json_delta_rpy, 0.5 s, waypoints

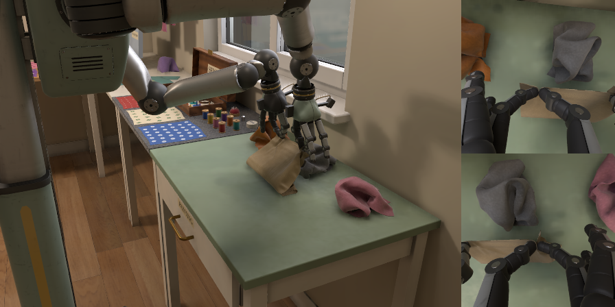R 621 -54 872, 7 1 -100, 0 -100 -1, 0, tips 0 -12 144, 23 77 145, 0 6 144, -23 78 145. L 623 83 865, 23 -2 -97, 0 -100 2, 0, tips 0 10 144, 23 -86 142, 0 -7 145, -23 -77 145. Base. Camera -33 -996 1327, 38 84 -39, 91 -41 -1

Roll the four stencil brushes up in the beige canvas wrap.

{"right": {"position": {"x": 16.9, "y": 0.1, "z": -31.7}, "rotation": {"roll": 0.0, "pitch": 0.7, "yaw": 0.0}, "thumb": {"thumb_x": 0.0, "thumb_y": 5.8, "thumb_z": -2.3}, "index": {"index_x": 0.0, "index_y": -0.4, "index_z": 0.2}, "middle": {"middle_x": 0.0, "middle_y": -5.0, "middle_z": -2.0}, "ring": {"ring_x": 0.0, "ring_y": 0.1, "ring_z": -0.1}}, "left": {"position": {"x": 14.7, "y": 0.2, "z": -31.9}, "rotation": {"roll": 0.0, "pitch": 2.8, "yaw": -0.1}, "thumb": {"thumb_x": 0.0, "thumb_y": -5.2, "thumb_z": -2.2}, "index": {"index_x": 0.0, "index_y": -0.2, "index_z": -0.1}, "middle": {"middle_x": 0.0, "middle_y": 6.4, "middle_z": -2.8}, "ring": {"ring_x": 0.0, "ring_y": 0.2, "ring_z": 0.1}}}
